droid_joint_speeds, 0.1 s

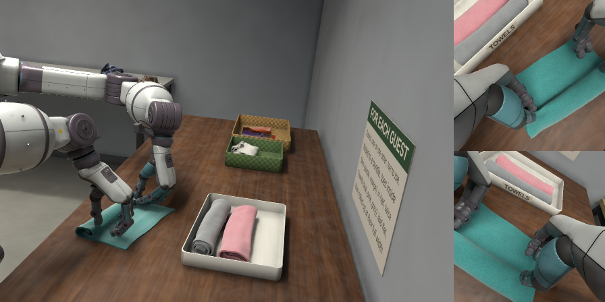R joints 133 50 -103 117 66 -73 81, 709 -149 842, -18 8 -98, 97 -12 -19, 33, tips 21 31 153, 30 85 155, 6 85 154. L joints 118 32 -83 90 90 -86 42, 734 32 836, -59 4 -80, -76 31 57, 0, tips 22 -50 153, 30 -67 155, 6 -64 153. Torso joints 300. Base. Camera 1093 -1069 1402, -10 94 -33, 99 14 9

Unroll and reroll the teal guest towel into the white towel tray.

[0.01, -0.05, -0.06, 0.11, -0.40, -0.12, 0.14, 0.72, 0.000, 0.000, 0.000, 0.000, 0.000, 0.000, 0.000, 0.000, 0.000, 0.00, 0.00, 0.00, -0.01, 0.00, 0.00, 0.00, 1.00, 0.000, 0.000, 0.000, 0.000, 0.000, 0.000, 0.000, 0.000, 0.000, 0.000, 0.000, 0.000, 0.00]
